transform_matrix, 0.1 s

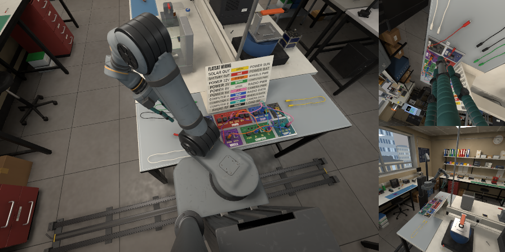R 370 164 1118, -22 -52 -83, 34 75 -56, 27. Base. Camera 3 157 1707, 46 -8 -89, -17 -98 0
matrix: -0.914 0.342 -0.219 0.370 0.406 0.752 -0.520 0.164 -0.014 -0.564 -0.826 1.118; gripper: 0.027
base: 0.000 0.000 0.000

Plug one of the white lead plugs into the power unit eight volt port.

matrix: -0.979 0.164 -0.124 0.355 0.206 0.755 -0.623 0.162 -0.008 -0.635 -0.772 1.107
